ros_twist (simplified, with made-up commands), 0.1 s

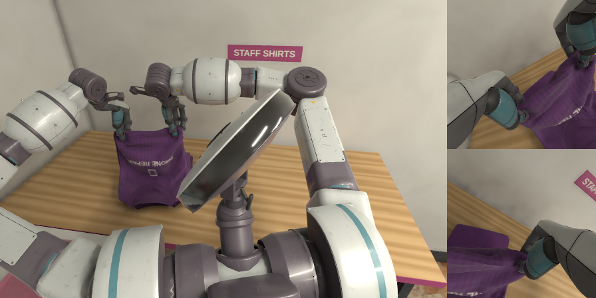R 753 122 1058, -10 2 -99, 90 -43 -10, 3, tips 18 45 152, 25 69 154, 6 68 153. L 762 320 1057, -9 2 -100, -97 24 10, 3, tips 24 -46 152, 31 -70 154, 6 -70 154. Base. Camera -204 74 1573, 83 -12 -54, -15 -99 -2

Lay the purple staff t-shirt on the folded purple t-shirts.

right_twist: {linear: {x: 0.096, y: -0.005, z: -0.091}, angular: {x: 0.08, y: 0.13, z: 0.02}}
right_gripper: {position: 0.000}
right_thumb: {thumb_x: 0.000, thumb_y: 0.000, thumb_z: 0.000}
right_index: {index_x: 0.000, index_y: 0.000, index_z: 0.000}
right_middle: {middle_x: 0.000, middle_y: 0.000, middle_z: 0.000}
left_twist: {linear: {x: 0.096, y: -0.009, z: -0.087}, angular: {x: 0.01, y: 0.19, z: 0.00}}
left_gripper: {position: 0.000}
left_thumb: {thumb_x: 0.000, thumb_y: 0.000, thumb_z: 0.000}
left_index: {index_x: 0.000, index_y: 0.000, index_z: 0.000}
left_middle: {middle_x: 0.000, middle_y: 0.000, middle_z: 0.000}
cmd_vel: {linear: {x: 0.000, y: 0.000}, angular: {z: 0.00}}
